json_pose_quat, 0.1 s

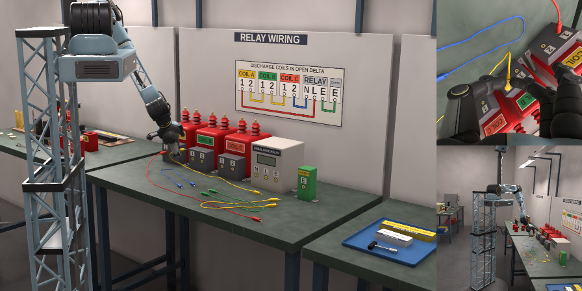R 309 544 129, 27 55 -79, -15 83 53, 5, tips 0 -17 159, 30 95 177, 0 11 161, -30 94 176. Base. Camera 459 -1898 763, 1 97 -24, 100 -1 0
{"arm": {"position": [0.309, 0.544, 0.129], "rotation": [0.152, -0.033, 0.945, 0.286], "gripper": 0.005, "thumb": [0.000, -0.017, 0.159], "index": [0.030, 0.095, 0.177], "middle": [0.000, 0.011, 0.161], "ring": [-0.030, 0.094, 0.176]}, "base": [0.000, 0.000, 0.000]}

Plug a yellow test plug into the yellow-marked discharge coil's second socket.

{"arm": {"position": [0.271, 0.586, 0.127], "rotation": [0.105, -0.133, 0.925, 0.340], "gripper": 0.000, "thumb": [0.000, 0.006, 0.142], "middle": [0.000, -0.024, 0.132]}}
